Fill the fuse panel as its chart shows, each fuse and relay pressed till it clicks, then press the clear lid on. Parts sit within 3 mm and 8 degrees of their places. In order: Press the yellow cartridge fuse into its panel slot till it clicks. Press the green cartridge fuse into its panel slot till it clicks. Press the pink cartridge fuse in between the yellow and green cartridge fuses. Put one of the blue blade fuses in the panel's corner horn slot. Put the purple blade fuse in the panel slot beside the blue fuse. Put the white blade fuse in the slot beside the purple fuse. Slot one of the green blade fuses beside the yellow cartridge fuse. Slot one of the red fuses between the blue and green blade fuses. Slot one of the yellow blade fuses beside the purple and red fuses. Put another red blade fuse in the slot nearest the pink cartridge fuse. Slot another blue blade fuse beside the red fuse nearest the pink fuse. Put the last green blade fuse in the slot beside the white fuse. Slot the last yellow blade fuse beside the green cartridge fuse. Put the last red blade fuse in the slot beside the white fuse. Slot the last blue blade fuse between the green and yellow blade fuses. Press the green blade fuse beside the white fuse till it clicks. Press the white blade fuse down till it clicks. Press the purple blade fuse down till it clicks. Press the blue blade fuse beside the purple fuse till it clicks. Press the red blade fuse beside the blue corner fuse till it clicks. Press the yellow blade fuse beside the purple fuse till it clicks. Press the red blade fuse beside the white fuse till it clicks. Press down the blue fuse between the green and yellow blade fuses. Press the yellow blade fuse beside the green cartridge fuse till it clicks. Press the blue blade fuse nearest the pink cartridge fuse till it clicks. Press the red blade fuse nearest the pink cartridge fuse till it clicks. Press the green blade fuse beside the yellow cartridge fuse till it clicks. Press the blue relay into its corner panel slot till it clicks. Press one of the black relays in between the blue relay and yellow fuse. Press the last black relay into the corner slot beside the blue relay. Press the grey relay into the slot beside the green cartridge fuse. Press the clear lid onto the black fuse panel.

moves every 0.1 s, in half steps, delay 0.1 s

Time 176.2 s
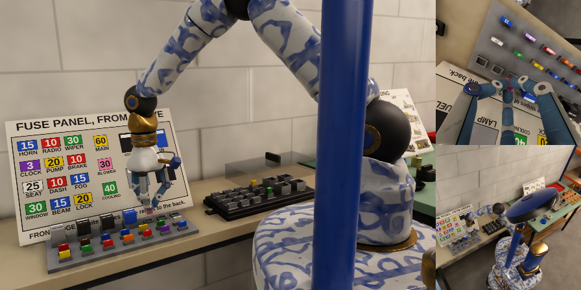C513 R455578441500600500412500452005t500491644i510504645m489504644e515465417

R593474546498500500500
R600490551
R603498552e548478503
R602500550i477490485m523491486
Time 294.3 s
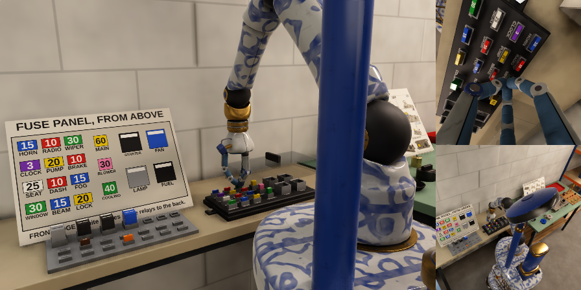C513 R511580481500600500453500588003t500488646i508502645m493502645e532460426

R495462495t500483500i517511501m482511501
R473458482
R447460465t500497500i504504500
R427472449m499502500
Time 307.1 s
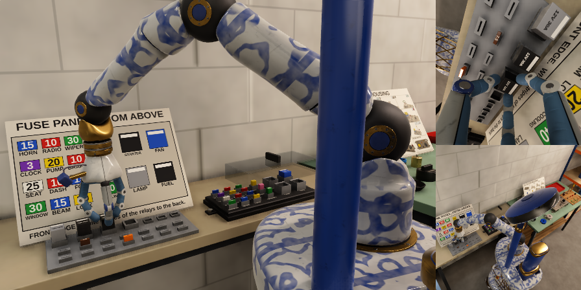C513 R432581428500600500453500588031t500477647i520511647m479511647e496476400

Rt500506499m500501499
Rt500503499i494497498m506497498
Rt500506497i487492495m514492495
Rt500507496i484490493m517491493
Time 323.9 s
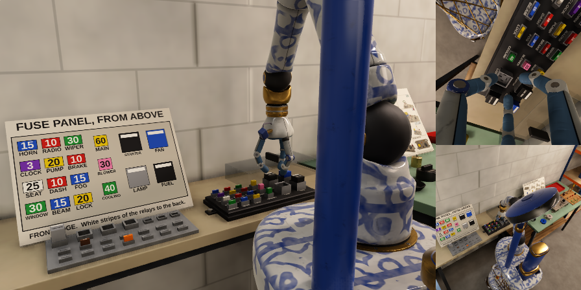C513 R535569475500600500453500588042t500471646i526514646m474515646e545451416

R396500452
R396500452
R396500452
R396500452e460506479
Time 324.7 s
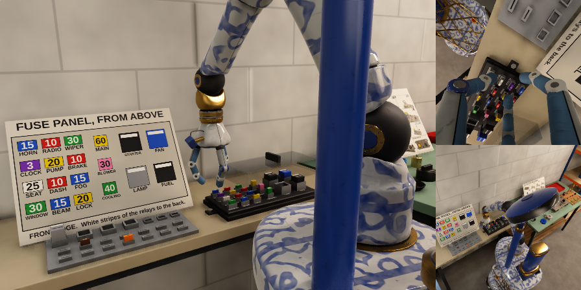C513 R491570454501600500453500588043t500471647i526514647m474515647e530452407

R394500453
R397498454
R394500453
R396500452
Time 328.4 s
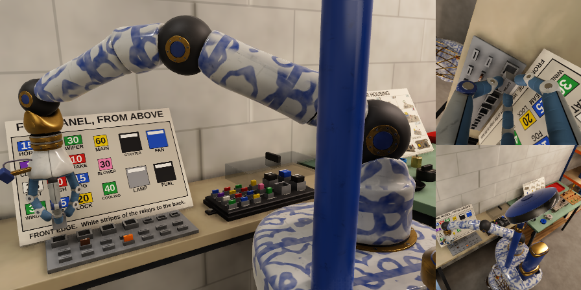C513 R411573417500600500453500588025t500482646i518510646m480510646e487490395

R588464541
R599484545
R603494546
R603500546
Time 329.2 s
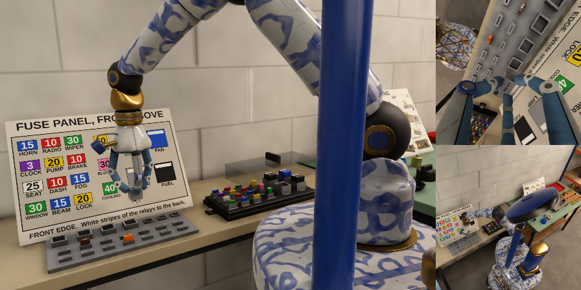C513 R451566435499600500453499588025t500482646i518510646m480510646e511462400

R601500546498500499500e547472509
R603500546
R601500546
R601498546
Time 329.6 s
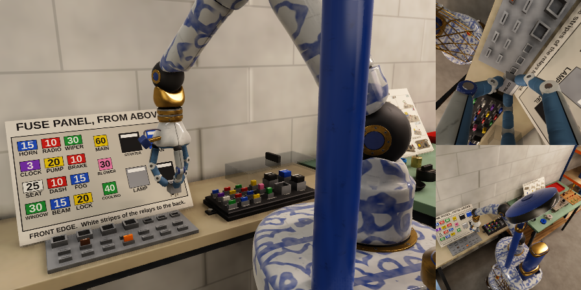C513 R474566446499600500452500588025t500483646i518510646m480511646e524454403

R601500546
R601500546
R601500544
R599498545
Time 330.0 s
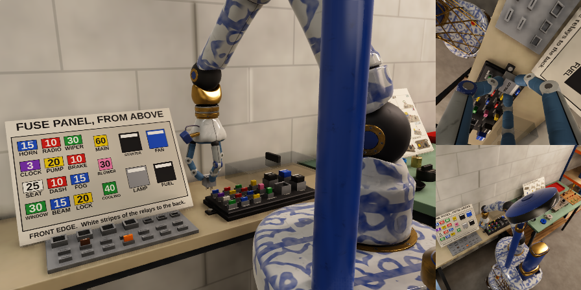C513 R496566456499600500452500588025t500483646i518510646m480511646e534451406

R599500545
R599500547
R601500546
R601498546
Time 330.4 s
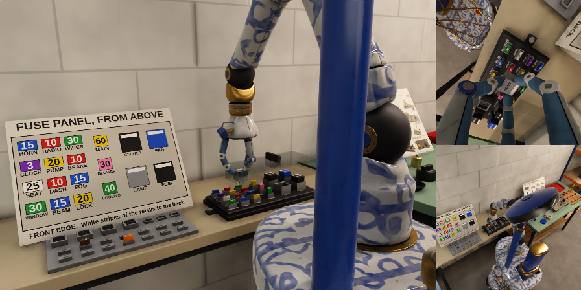C513 R514566465499600500452500588025t500483646i518510646m480511646e539450408

R601500544
R594504544t500511495i480493491m521493490
R588510541
R566522530
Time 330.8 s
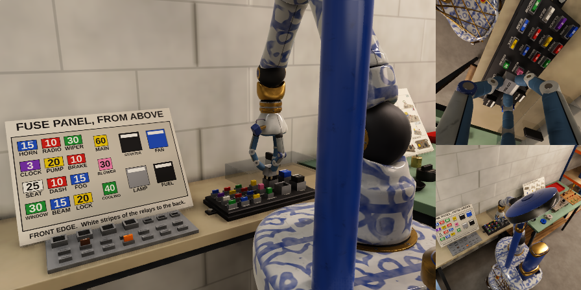C513 R535567474499600500452500588025t500483646i518510647m480511646e545450413

R543532519
R521532510
R507526503
R500514500
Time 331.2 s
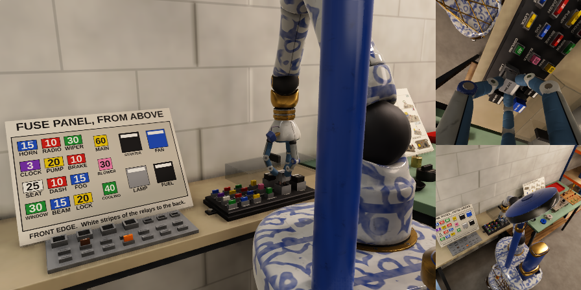C513 R543574478500600500452500588025t500483645i519511647m481511646e545453420

hold
Rt500510495i479493490m520492490
hold
R500500500t500513494i475491487m524490487
R500504500t500517491i470487482m529487482
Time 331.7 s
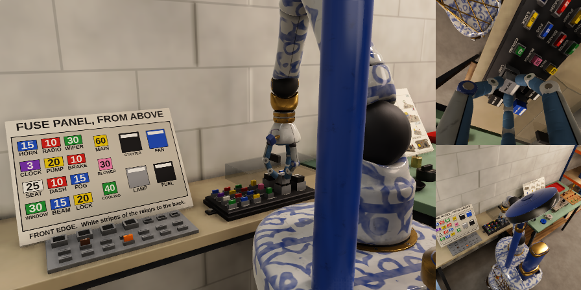C513 R543574478500600500452500588025t500483645i519511647m480511646e545453421

R502508500t500518490i469487481m530487481
R502510500
R500510498t500517491
R500510500e489506507
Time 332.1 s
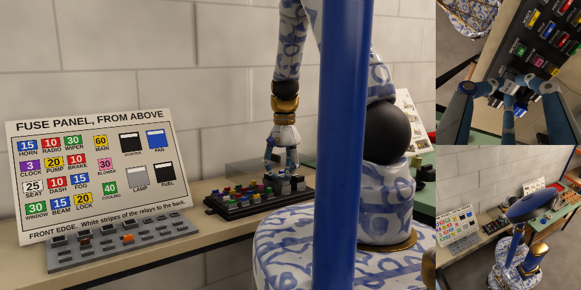C513 R543576478500600500452500588024t500484645i518511647m481511646e545453421

R500512500
R500512500
R500514500
R500516500
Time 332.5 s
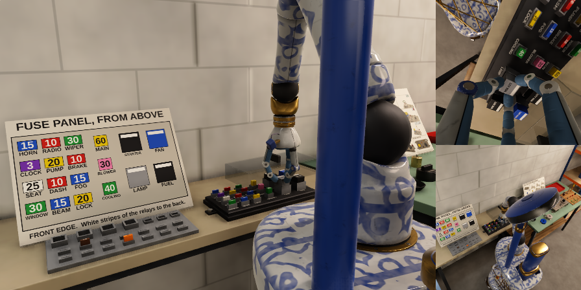C513 R543577478500600500452500588023t500484645i518511646m481511646e543454423

R500520500
R500522500
R500524500t500518490i472484482m527484483
R500522500
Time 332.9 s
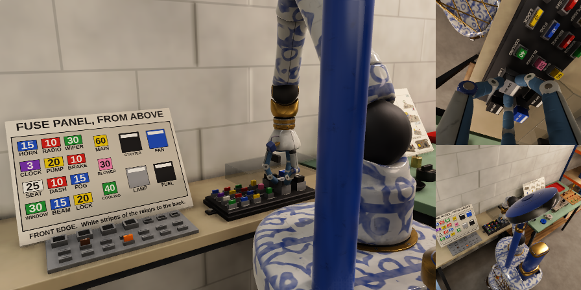C513 R543579478500600500452499588023t500484645i518510646m481511645e543455423

R500526502
hold
R500502502500500500500
hold
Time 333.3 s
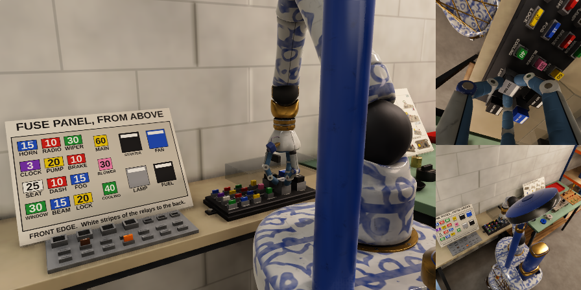C513 R543579478499600501452499588023t500483645i518509646m481509645e543455423

R500504502
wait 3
R500500500
hold
hold
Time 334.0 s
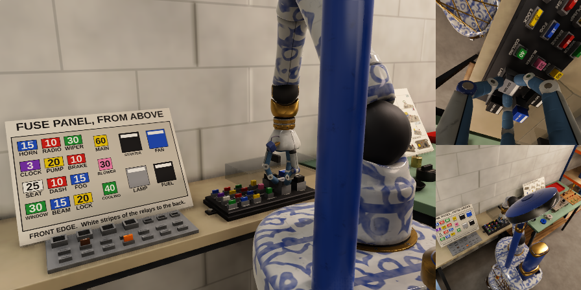C513 R543579478499600501452499588023t500483645i518509646m481509645e543455423

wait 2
Rt500511495i484492492m516492493
R500502500t500501500i498499500m502499500
R500504500498500499500t500499500i501500500m499500500
Rt500499500i501501500m499501500
Rt500498499i501501499m499501499
Rt500498500i501501500m499501500
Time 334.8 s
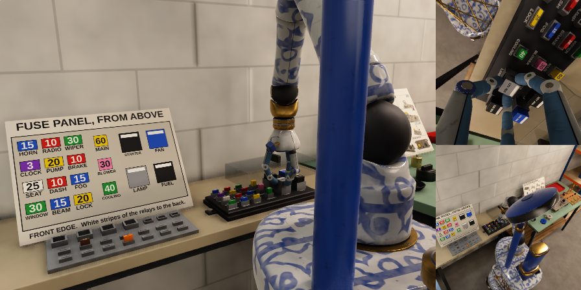C513 R543579478500600500452500588028t500481646i520510646m478510646e543455423

Rt500493500i504504500m496504500
Rt500493501m496505501
Rt500494501m497503501
Rm500501501
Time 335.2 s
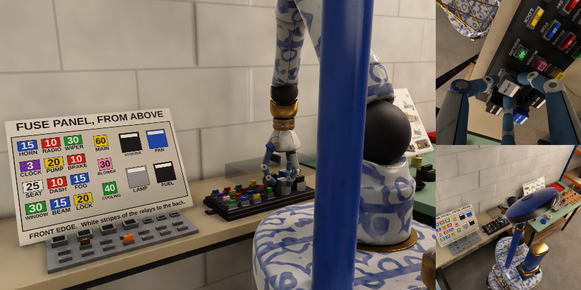C513 R543579478500600500452500588039t500474646i524513646m475514646e543455424

hold
R500496500
R500494500t500499500
R500490500
R500486500
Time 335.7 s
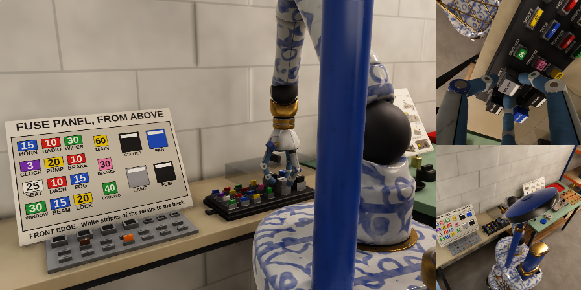C513 R543579478500600500452500588040t500473646i525513646m475514647e543455423

R500480500
R500476502500494500500
R499470506500484500500
R501466514500474500500
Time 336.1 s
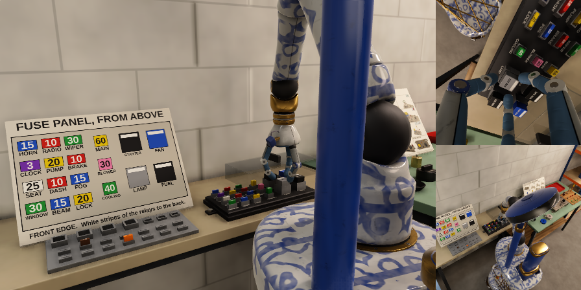C513 R543574478500600500450500586040t500472646i525514646m475514647e545453420

R501466522500466500500
R501468533500462500500
R501474541498462500500
R500484545498462500500
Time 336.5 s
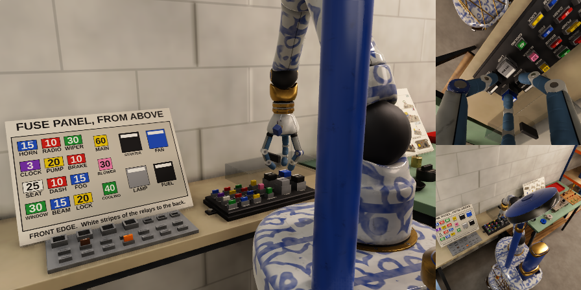C513 R543567482500600500433500574040t500472646i525514646m475514647e546452420

R501490549500462500500
R502494551500460500500
R502496553500460500500
R500498553502462500500
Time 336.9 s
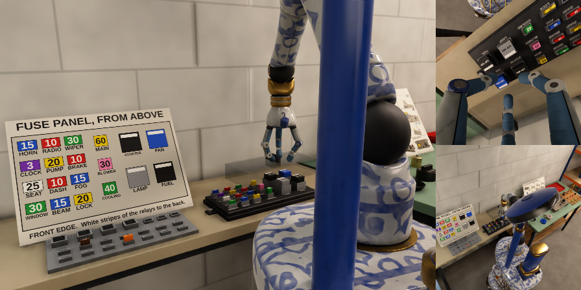C513 R543565492500600499415501552040t500472646i525514646m475514647e547455426

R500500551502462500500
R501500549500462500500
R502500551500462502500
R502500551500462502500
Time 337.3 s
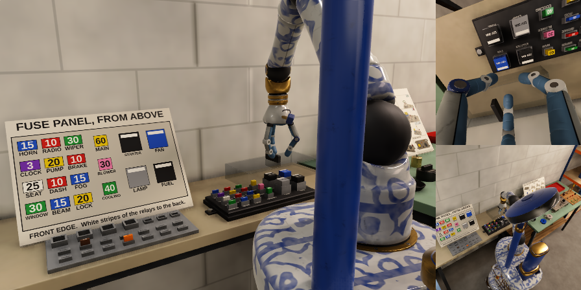C513 R543565503500600499403501526040t500472646i525514646m475514647e548460434

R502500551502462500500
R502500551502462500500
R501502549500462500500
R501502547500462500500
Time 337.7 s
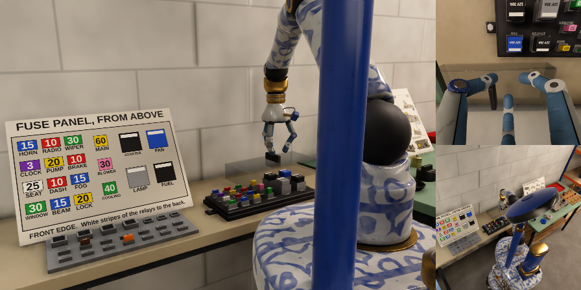C513 R543565516500600499400500494040t500472646i525514646m475514647e550468443

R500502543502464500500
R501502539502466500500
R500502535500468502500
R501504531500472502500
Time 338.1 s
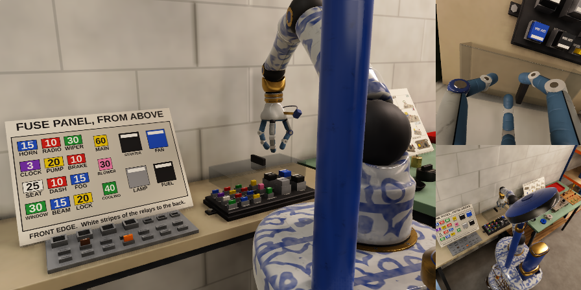C513 R543565523501600499404500472040t500472646i525514646m475514647e551473448

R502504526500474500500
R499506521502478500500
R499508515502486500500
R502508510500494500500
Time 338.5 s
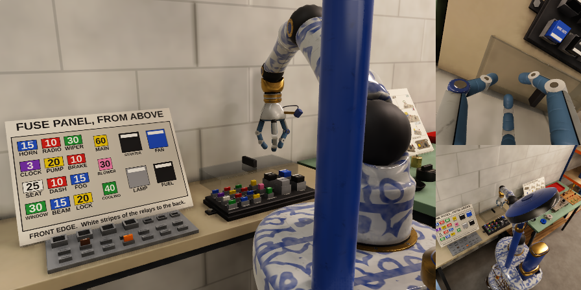C513 R543566529500600499411500454040t500472646i525514646m475514647e552478452

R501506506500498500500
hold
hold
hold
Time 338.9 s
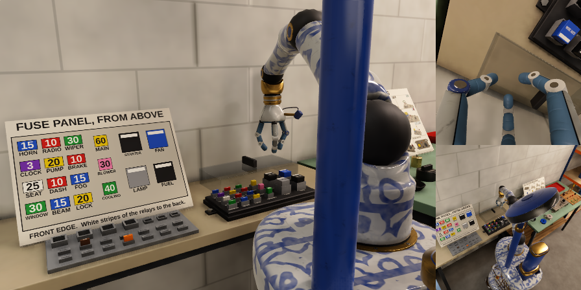C513 R544568530501600499413500451040t500472646i525514646m475514647e552480454

R484500492
R465500483
R440498471
R426496466502498501500e462478476
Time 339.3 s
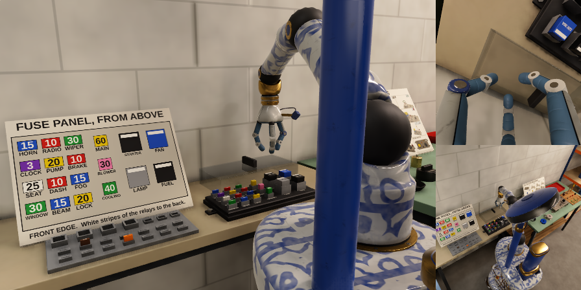C513 R539568528501600499413500451040t500472646i525514646m475514647e549478452

R426496466
R435496470
R454498480
R470500486
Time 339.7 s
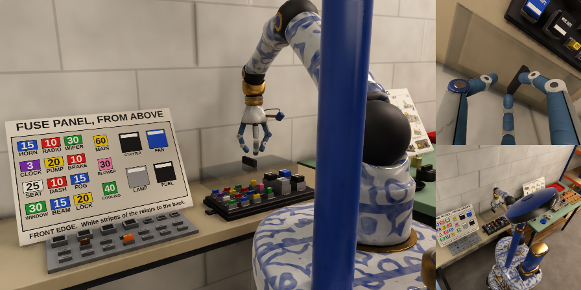C513 R526567522500600500413500450040t500472646i525514646m475514647e544475448

R486500493
hold
hold
hold
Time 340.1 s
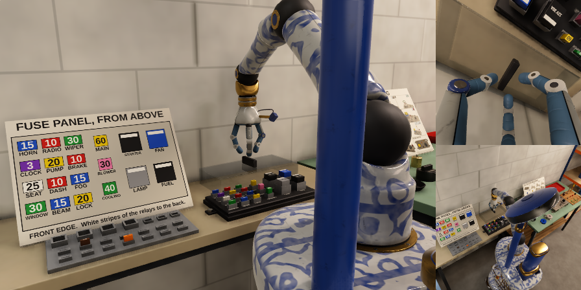C513 R521567520500600500413500450040t500472646i525514646m475514647e542474447

R500514498
R499528496
R499536496500498500500
R499534496
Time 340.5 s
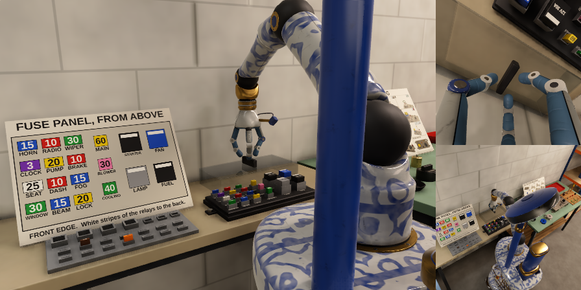C513 R521571520500600500413500450040t500472646i525514646m475514647e542475447

R502528500
R502518500
R500508500
hold
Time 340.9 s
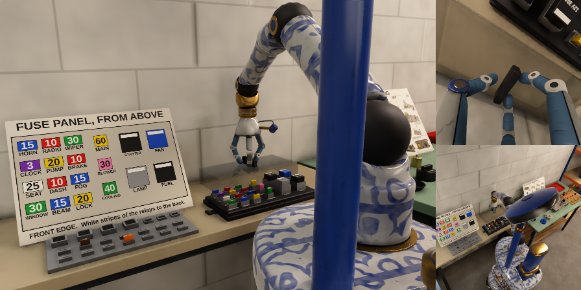C513 R521576519500600500414500450040t500472646i525514646m475514647e541477449

R500500500
hold
Rt500502500i498499500m503498499
Rt500508500i493497500m508495499
Rt500511501i490495501m511494500
Rt500511500i490495500m510494500
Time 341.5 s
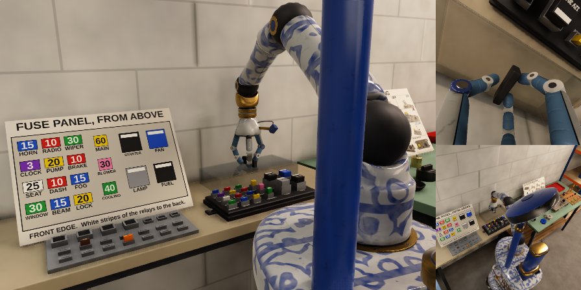C513 R521576519500600500414500450031t500477646i521512646m480512646e541477449

Rt500511500i489494500m509495500
Rt500506497i492495496m508495496
Rt500515491i483489488m518489487
Rt500523485i475484479m526483478
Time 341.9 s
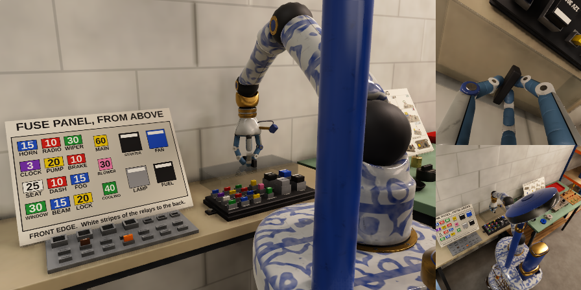C513 R521576519500600500414500450016t500483647i512509647m487509647e541477449

Rt500524485m522484481
Rt500525486i483483486m517483486
Rt500524486m516482486
Ri484482486
Ri485482486m515481486
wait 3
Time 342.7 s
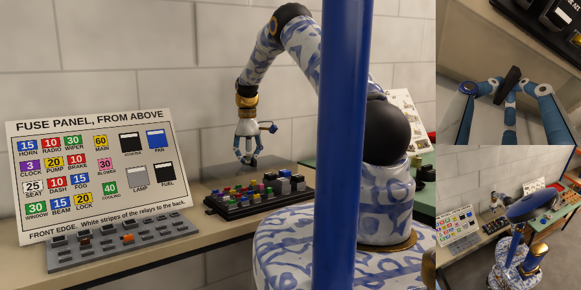C513 R521577519500600500414500450008t500484646i506508643m494508643e541477449

R502496500i486481486m514481486
hold
Rt500525485i487481487m513480487
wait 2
R500484498i488481487m512480487
R500470498
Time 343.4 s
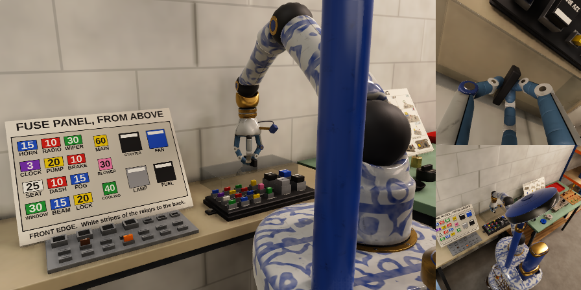C513 R521576519500600500414500450008t500483646i507507643m494507643e542477449

R500454500t500526484i489481488m511480488
R500440500
R501424496m510480488
R501416487
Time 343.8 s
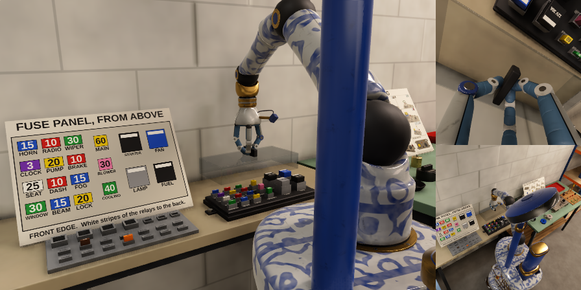C513 R521566519500600500414500450008t500483646i507507643m494507643e542474446

R504422466i490481489m509479489
R507440441498502500500
R510464422i491480489m508479489
R510486411500502500500
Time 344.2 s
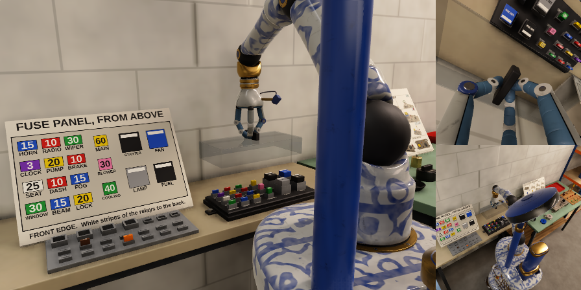C513 R523552511500600500413500450008t500483646i507507643m494507643e545464438

R511496407500502500500
R510498403498502500500t500528483i493481490m507479489
R511500405
R510506409498502500500
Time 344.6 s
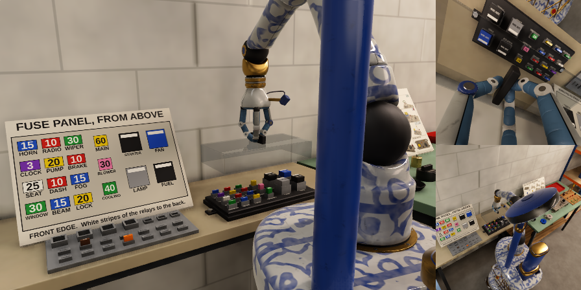C513 R525551491499600501413500451008t500483646i507506643m493506643e549453423

R508524422
R507544443
R503554470
R502550489
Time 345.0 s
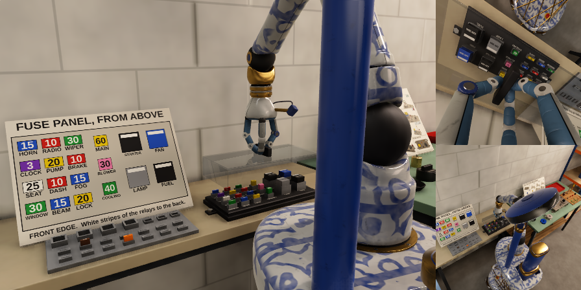C513 R527559477499600501412500452008t500483646i507506643m493506643e551449414

R500538498
R500524500
R500510500
hold
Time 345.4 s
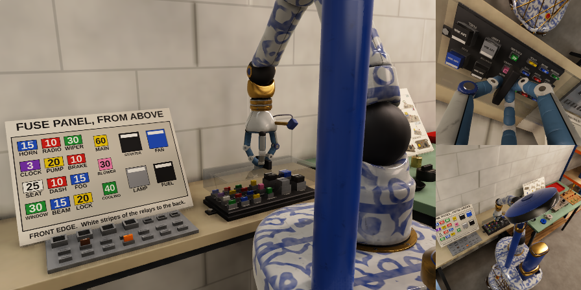C513 R527566476499600500412499452008t500483646i507506643m493506643e550451417

hold
Rt500528482i494480490m507480490
R500502498500500498500
R500506498
R498508499501500498500
R498508500
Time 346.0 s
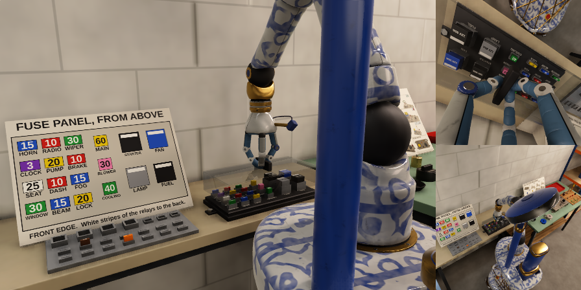C513 R527567476500600500412500452008t500483646i507506643m493506643e549451418

R498508500e488502503
R500508500
R498508499501500498500
R500508498
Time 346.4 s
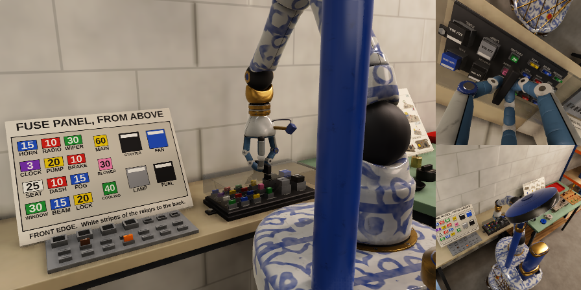C513 R526569476501600500412501452008t500483646i507506643m493506643e547452419

R500508498t500529481i494480491
R500508500
R500508500
R500510500
